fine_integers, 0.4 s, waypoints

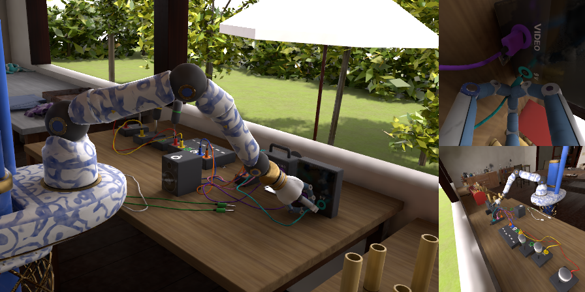R 647 -399 797, 68 -38 -63, 30 -64 71, 1, tips 0 -10 133, 5 3 130, -8 6 133. Base. Camera -416 -1059 1376, 67 68 -31, 72 -69 5
64658,-39942,79736,22536,7447,7762,115,0,-957,13263,531,297,12984,-777,641,13325,0,0,0

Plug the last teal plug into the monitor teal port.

65208,-39879,79866,22534,7447,7763,0,0,-345,12849,133,99,12760,29,-47,12615,3,10,1
